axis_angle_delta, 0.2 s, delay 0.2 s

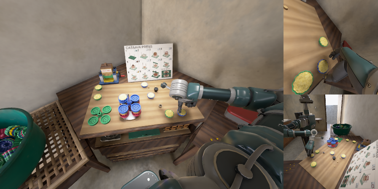R 301 -429 76, -22 -3 -98, 17 -98 -1, 63, tips 15 8 124, 24 86 125, 6 86 125, -10 40 66, -22 39 60. Base. Head -28 46. Camera 122 -43 552, 61 -32 -72, -47 -88 0

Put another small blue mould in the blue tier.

position: 0.1 0.0 -0.7; rotation: -0.18 -0.58 0.80 0.2; thumb: 0.0 0.0 0.0; index: 0.0 0.0 0.0; middle: 0.0 0.0 0.0; ring: 0.0 0.0 0.0; little: 0.0 0.0 0.0
base: 0.0 0.0 0.0
head: 0.1 0.0
